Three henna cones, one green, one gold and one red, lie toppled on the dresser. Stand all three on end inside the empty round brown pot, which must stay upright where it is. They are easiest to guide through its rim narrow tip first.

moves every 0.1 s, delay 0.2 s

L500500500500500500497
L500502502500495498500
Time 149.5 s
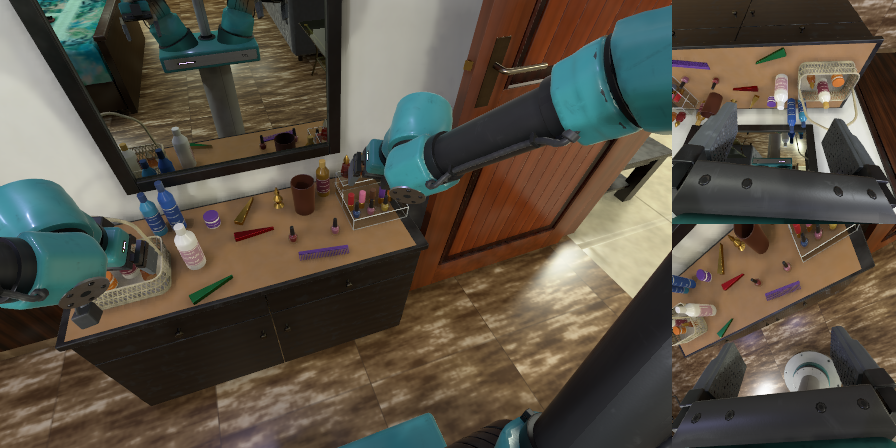C548 R523613382478586546598521507094 L410622336492593536401495490094

L500506504499488495496
L500510506498481491500
L500512508498476489497
L500514510497472488500
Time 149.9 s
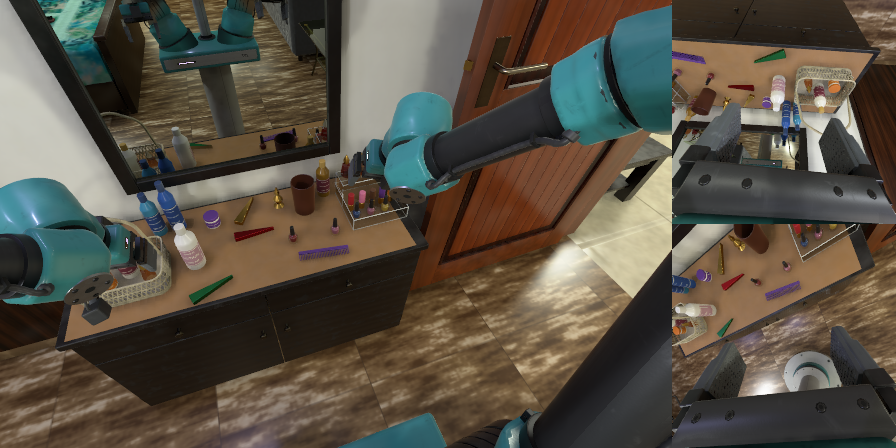C548 R523613382478586546598521507094 L410624337492594534402500478087

L500515510497470487497
L501515510497470487500
L501515510497470488496
L501515511497470488500
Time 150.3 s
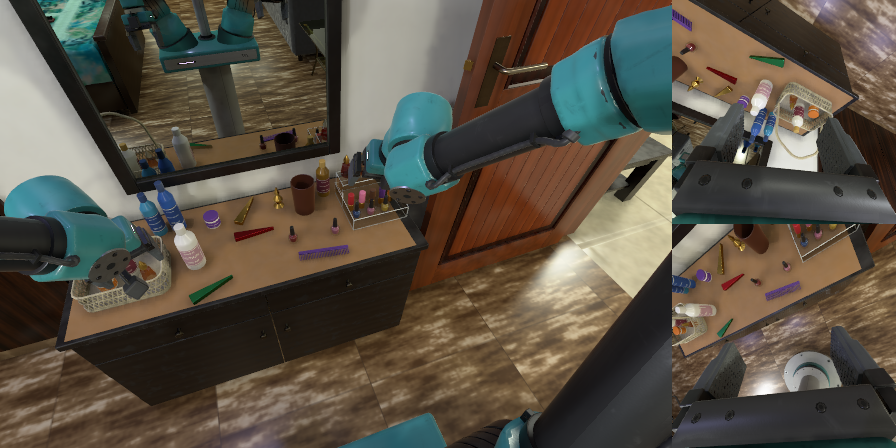C548 R523613382478586546598521507094 L410630341497596528422515439081

L500515511497470488497
L501515511497469488500
L501515511497470489497
L501515510496471489500
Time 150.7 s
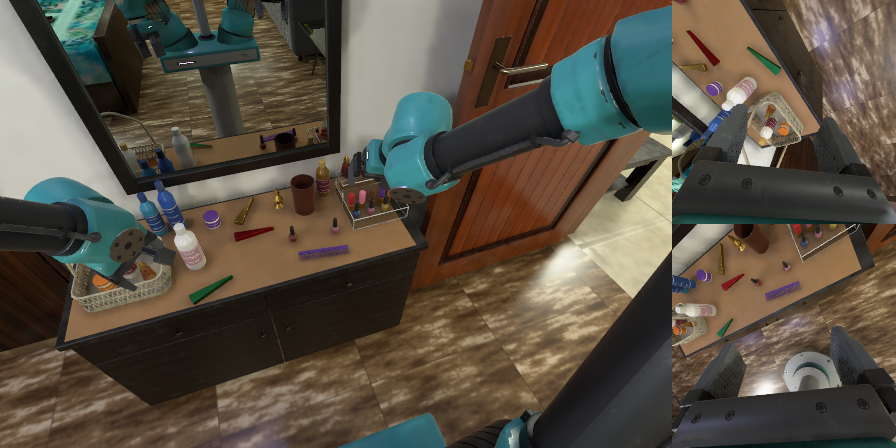C548 R523613382478586546598521507094 L411637346504597523461523411074

L501516511496470488496
L501515511496470489500
L501515511496470489497
L501515510495470489500
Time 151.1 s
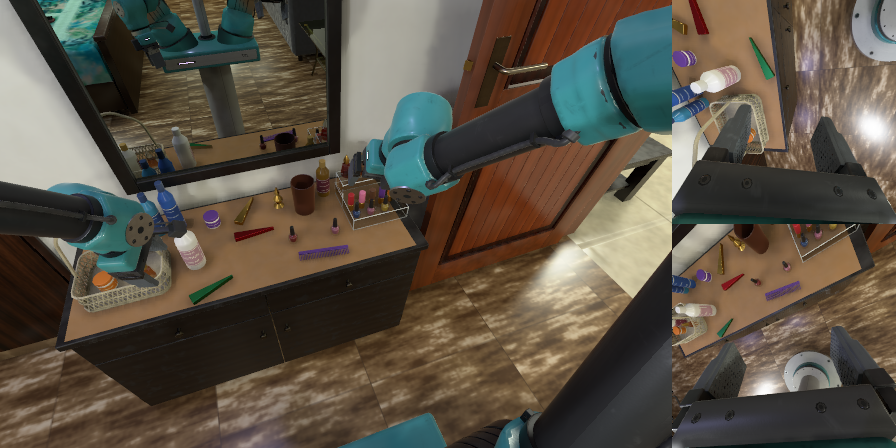C548 R523613382478586546598521507094 L411644350511597521509520402067

L501516511495469489500
L501516511495469489500
L501515510494471489500
L501515510494471489500
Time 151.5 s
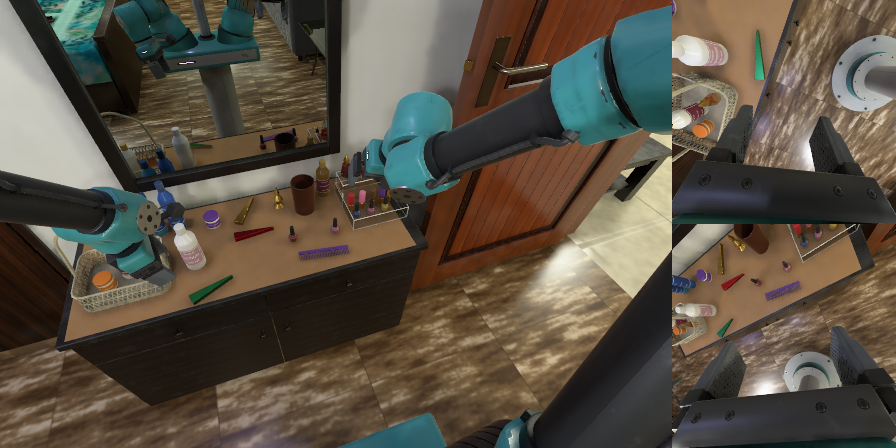C548 R523613382478586546598521507094 L412650355517596520555508417064

L501516510494470489500
L500516510493470489500
L500516511492470489500
L501516510492470489500
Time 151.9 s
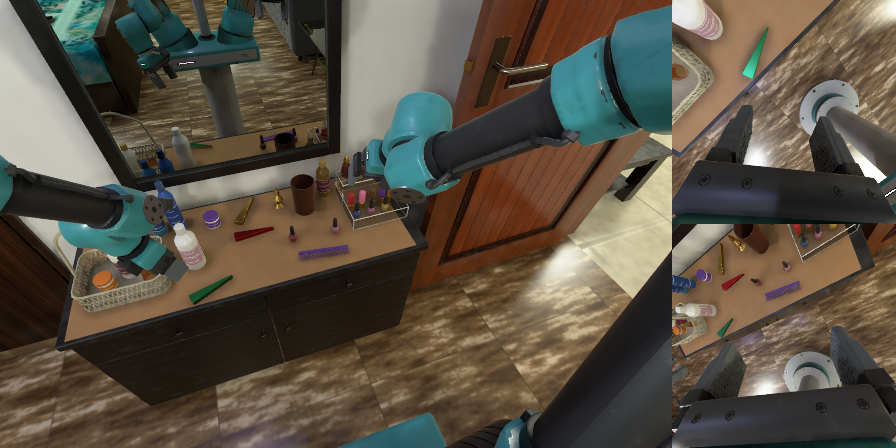C548 R523613382478586546598521507094 L412657359524595520586489450064

L501516510492470489500
L500516511492470489500
L500516511492471489500
L500516510491471489500
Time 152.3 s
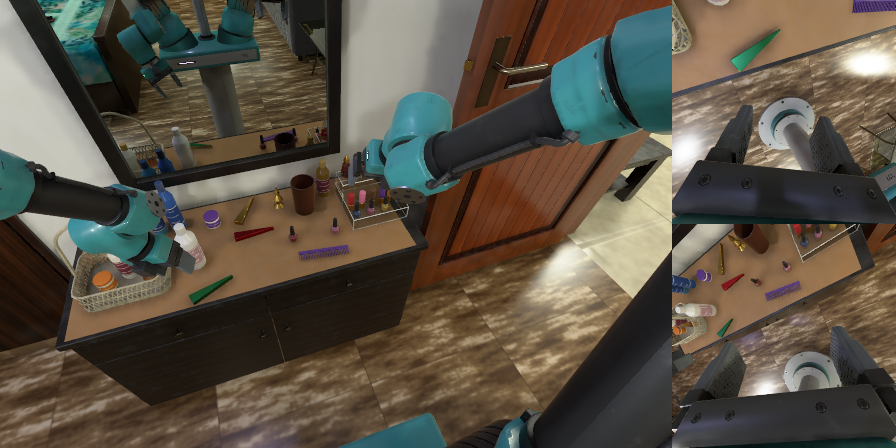C548 R523613382478586546598521507094 L412664364530593521595470494064

L499516509491471489500
L499516510491471488500
L500516510490472488500
L499516510489472488500
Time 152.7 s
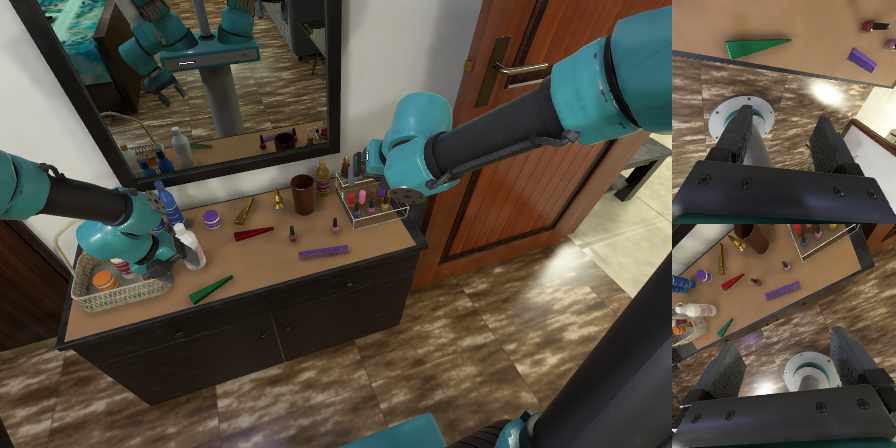C548 R523613382478586546598521507094 L412671368536590523581458540064

L499516510489472488500
L499517510490471488500
L499516510490472488500
L498516509489472488500
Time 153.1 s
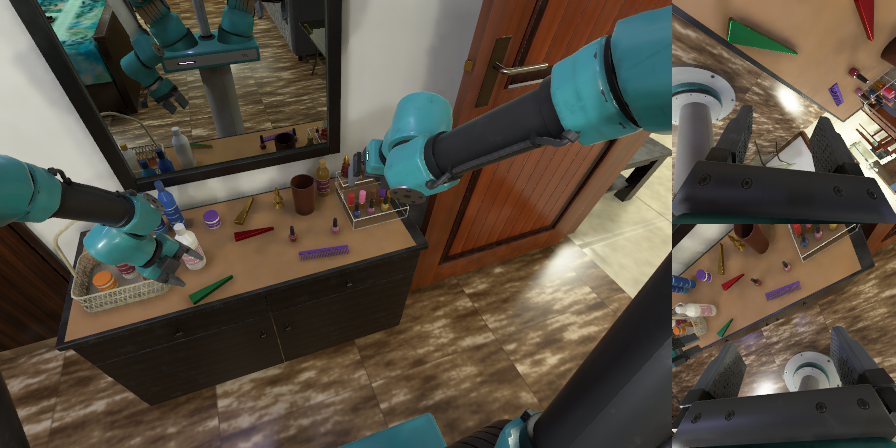C548 R523613382478586546598521507094 L412678373541587526547455576064

L498516509488472488500
L499516509489472488500
L498516510489472487500
L498516510489473487500
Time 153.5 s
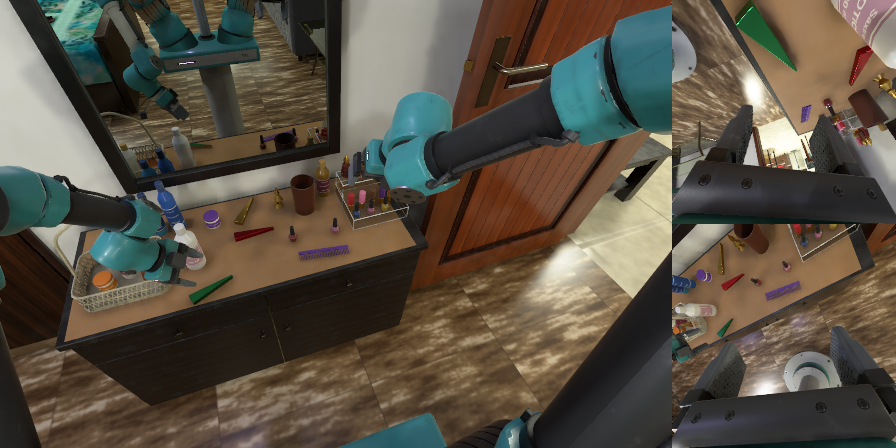C548 R523613382478586546598521507094 L411685377545584530503465594064

L498516509489474488500
L498514508490477489500
L498512506491480490500
L498509506493483492500
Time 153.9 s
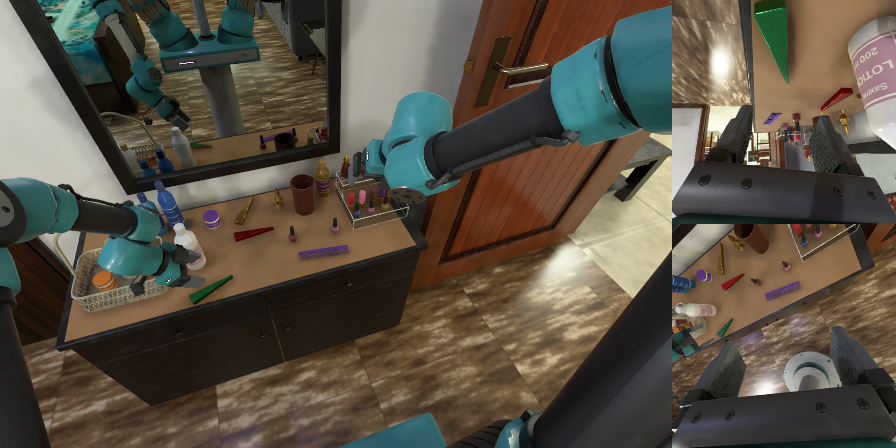C548 R523613382478586546598521507094 L410692381547581534460485590064

L499507504495487494500
L500504503497492496500
hold
hold
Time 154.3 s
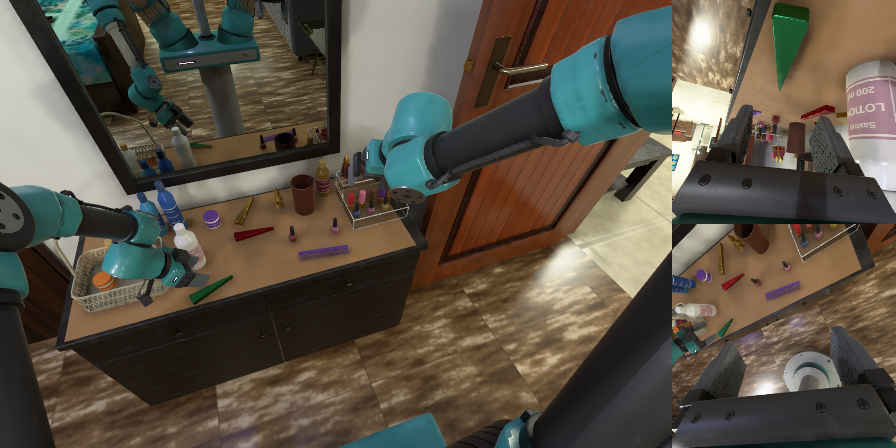C548 R523613382478586546598521507094 L410696383548579538439499579064

L499502498500500501491
L495509492498500503500
L490517486495499506482
L488522484494499507500
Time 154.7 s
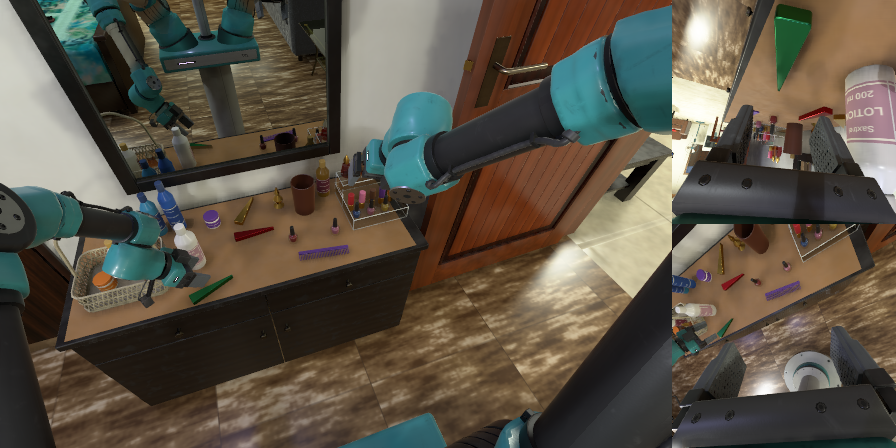C548 R523613382478586546598521507094 L409697383547580538438500578059

L490523485495499506500
L494521491497499504500
L498517496
L500510499
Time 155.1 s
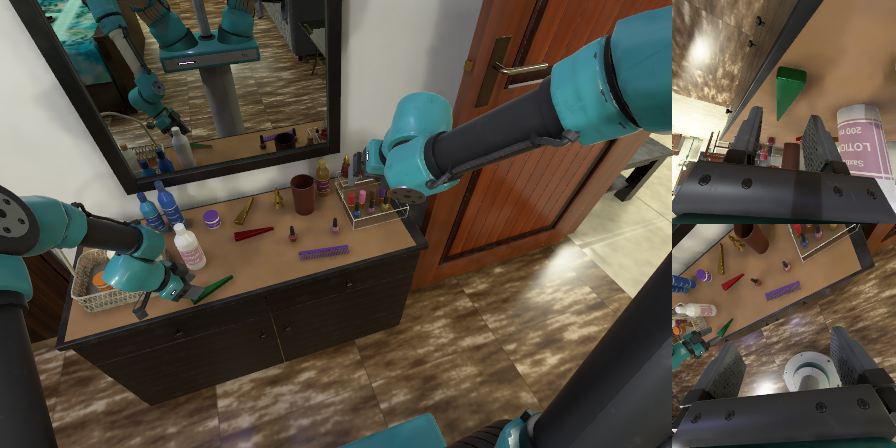C548 R523613382478586546598521507094 L405706376540586532437500578045

hold
hold
hold
L500506500
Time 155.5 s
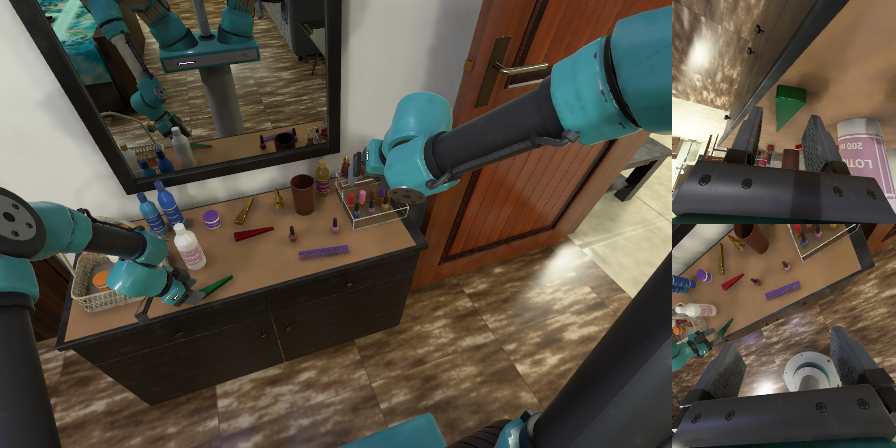C548 R523613382478586546598521507094 L405710376539587532437500577045

L499513500
L499514500
L499510500
L500505500
